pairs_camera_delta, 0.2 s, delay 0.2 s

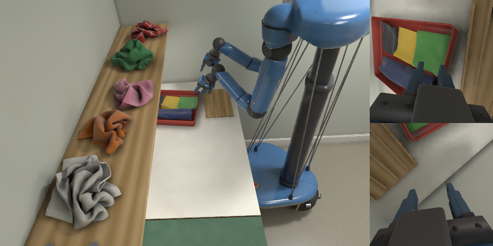R 143 -337 1761, -26 59 76, -87 -48 7, 60. L 80 -188 1661, -47 46 75, 85 47 25, 30. Base. Camera 1855, -8 -73 -68

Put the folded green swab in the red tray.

R: position x=+0 y=+0 z=+0 | L: position x=+2 y=-2 z=-5 rotation rx=-0.1 ry=+0.0 rz=-0.1 | base forward=+0 left=+0 turn_left=+0.0
